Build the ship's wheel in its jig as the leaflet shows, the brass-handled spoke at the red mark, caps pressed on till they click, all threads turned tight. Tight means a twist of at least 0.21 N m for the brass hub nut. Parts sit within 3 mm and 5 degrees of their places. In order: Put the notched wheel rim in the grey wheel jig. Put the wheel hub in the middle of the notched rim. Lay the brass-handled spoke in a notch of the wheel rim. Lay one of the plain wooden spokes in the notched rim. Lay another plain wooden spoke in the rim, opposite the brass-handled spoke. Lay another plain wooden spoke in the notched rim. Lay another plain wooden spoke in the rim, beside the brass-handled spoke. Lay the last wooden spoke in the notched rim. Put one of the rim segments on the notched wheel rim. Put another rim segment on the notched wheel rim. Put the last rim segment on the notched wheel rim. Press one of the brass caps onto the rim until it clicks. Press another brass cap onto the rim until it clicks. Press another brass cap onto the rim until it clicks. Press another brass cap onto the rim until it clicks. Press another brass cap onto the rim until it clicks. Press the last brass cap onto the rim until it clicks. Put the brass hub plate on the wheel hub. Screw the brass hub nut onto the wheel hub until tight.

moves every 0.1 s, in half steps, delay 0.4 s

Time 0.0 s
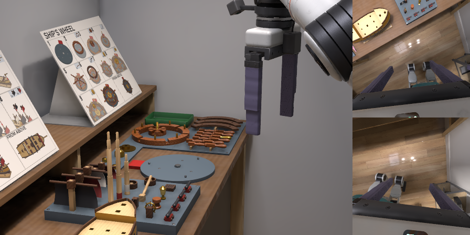C516 R612601569500600500557500582128e687535575 L543576507500600500557500582128e553526435

hold
B501500497
B502500488
B505500475
R502500501 B507500463
L501500503 B510500452
B511499443
B513499435
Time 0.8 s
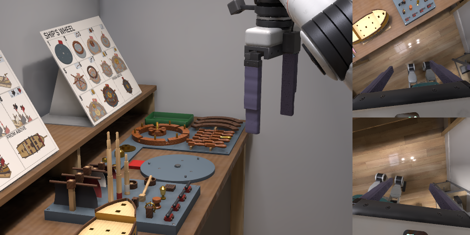C516 R614600570500600500559500581128e689535574 L543576510500600500559500581128e552526436

R502502501 B514499429
B515499425
L501500503 B515499424
L502500501 B514499424
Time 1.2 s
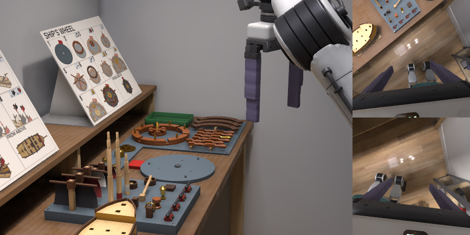C516 R630600577500600500573500569128e705535568 L550576531500600500573500569128e545526458

B514499427
R501498498 B513499431
B512499438
B511499446
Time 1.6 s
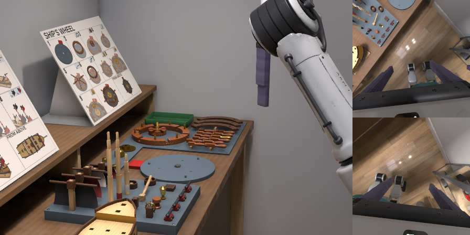C516 R652601582500600500587500550128e723536555 L563576555500600500586500550128e541526486

B509500456
R497500501 B506500466
L498500499 B504500478
L498500499
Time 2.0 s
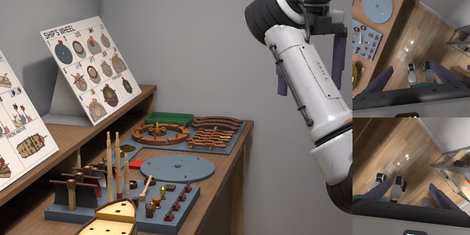C516 R671601582500600500595500533128e735536542 L578576573500600500595500533128e543526508

B505500499
L496500498 B513500501
B524500500
B535500500
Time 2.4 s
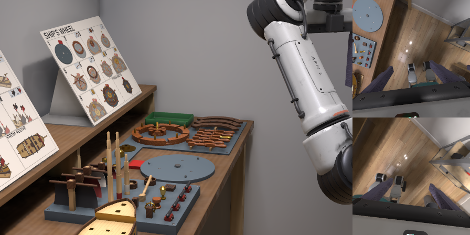C516 R677601581500600500597500526128e738535536 L584576578500600500597500526128e545526517

B544500500
B552500500
B557500499
B562500499
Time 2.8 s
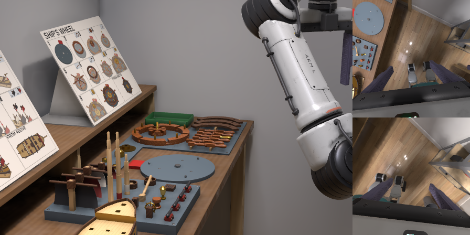C516 R675600587500600500597500526128e737535542 L582576585500600500597500526128e543526521

R499500502 B565500500
B567500500
B566500500
B564500500
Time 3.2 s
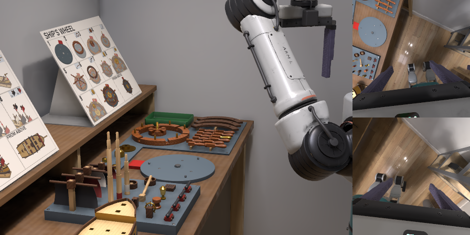C516 R668600613500600500597500526128e729535569 L575576611500600500597500526128e536526549

B561500500
B556500500
B548500500
B540500500
